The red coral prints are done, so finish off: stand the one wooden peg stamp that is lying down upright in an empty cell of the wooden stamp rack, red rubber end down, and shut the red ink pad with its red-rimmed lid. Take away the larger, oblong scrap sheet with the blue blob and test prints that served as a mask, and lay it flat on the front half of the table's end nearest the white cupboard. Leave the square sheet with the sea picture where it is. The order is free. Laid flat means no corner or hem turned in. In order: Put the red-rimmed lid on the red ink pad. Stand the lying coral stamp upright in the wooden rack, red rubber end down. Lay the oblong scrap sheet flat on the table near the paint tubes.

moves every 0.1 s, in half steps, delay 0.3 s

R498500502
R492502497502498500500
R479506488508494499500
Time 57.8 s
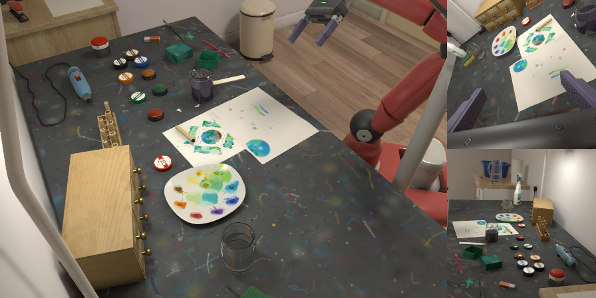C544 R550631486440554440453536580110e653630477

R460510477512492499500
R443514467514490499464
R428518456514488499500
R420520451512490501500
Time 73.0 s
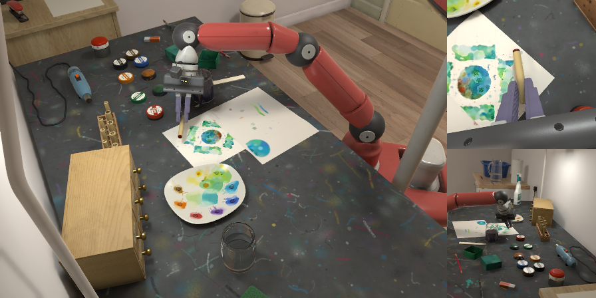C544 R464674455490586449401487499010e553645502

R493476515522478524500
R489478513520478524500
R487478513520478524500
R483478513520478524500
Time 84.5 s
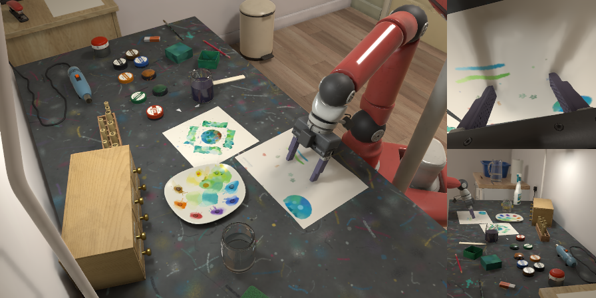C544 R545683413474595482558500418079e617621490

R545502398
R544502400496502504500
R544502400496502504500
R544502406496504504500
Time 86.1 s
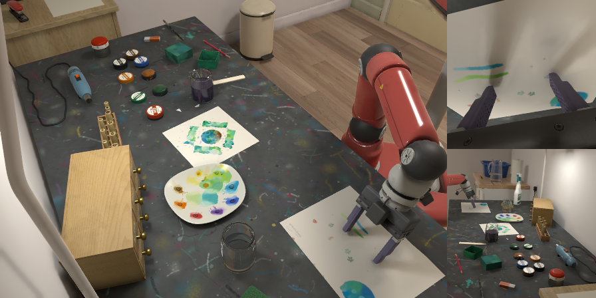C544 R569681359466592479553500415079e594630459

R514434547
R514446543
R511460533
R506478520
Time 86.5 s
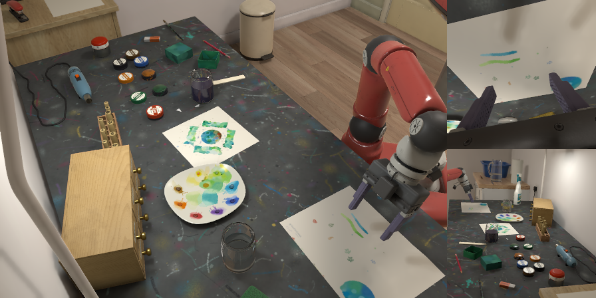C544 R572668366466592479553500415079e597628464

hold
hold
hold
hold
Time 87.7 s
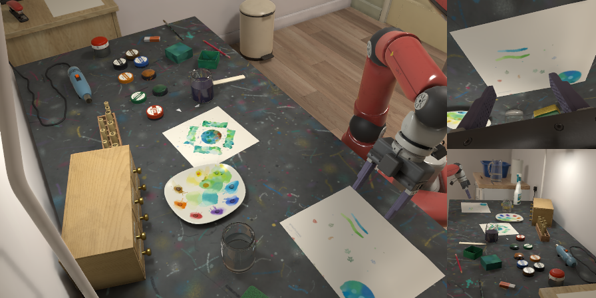C544 R573661372466592479553500415079e601625469

hold
hold
hold
hold
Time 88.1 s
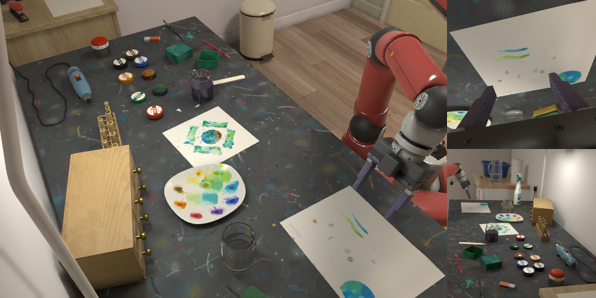C544 R573661372466592479553500415079e601625469

hold
hold
hold
hold
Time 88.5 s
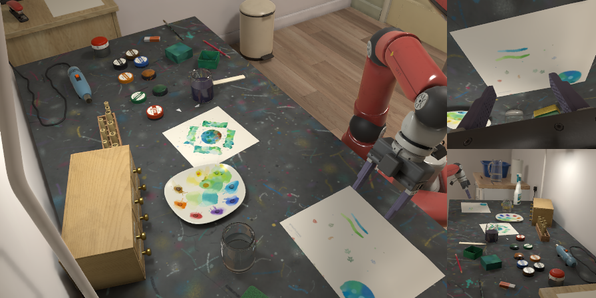C544 R573661372466592479553500415079e601625469

done
